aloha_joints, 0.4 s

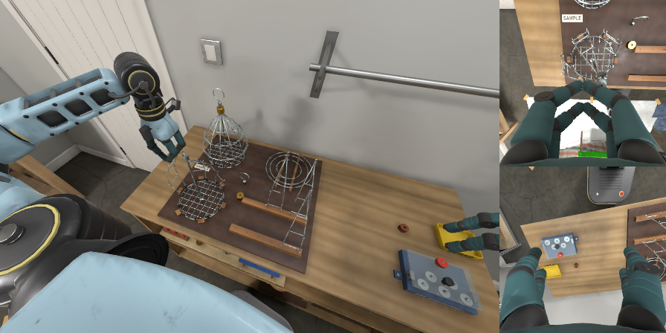R joints 110 71 -90 121 105 -103 -39, 386 -273 349, 0 0 -100, 0 100 0, 112, tips 19 -66 131, 19 66 131, -19 66 131, -19 -66 131. L joints 95 102 -84 127 -87 100 -56, 323 418 283, -1 4 -100, 17 -98 -4, 0, tips 19 6 131, 19 -6 131, -19 -4 131, -19 6 130. Torso joints 767. Base. Head 30 50. Camera 119 39 663, 56 32 -77, 50 -87 0
[1.651, 1.788, -1.473, 2.219, -1.516, 1.743, -0.969, 0.00, 0.019, 0.006, 0.131, 0.019, -0.006, 0.131, -0.019, -0.004, 0.131, -0.019, 0.006, 0.130, 1.919, 1.242, -1.571, 2.105, 1.840, -1.794, -0.678, 1.00, 0.019, -0.066, 0.131, 0.019, 0.066, 0.131, -0.019, 0.066, 0.131, -0.019, -0.066, 0.131, 0.767, 0.000, 0.000, 0.000, 0.523, 0.873]

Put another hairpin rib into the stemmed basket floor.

[1.665, 1.774, -1.440, 2.205, -1.488, 1.787, -0.967, 0.00, 0.019, -0.006, 0.126, 0.019, 0.014, 0.120, -0.019, 0.014, 0.120, -0.019, -0.010, 0.121, 1.919, 1.242, -1.571, 2.105, 1.840, -1.794, -0.677, 1.00, 0.019, -0.066, 0.131, 0.019, 0.066, 0.131, -0.019, 0.066, 0.131, -0.019, -0.066, 0.131, 0.767, 0.000, 0.000, 0.000, 0.523, 0.873]
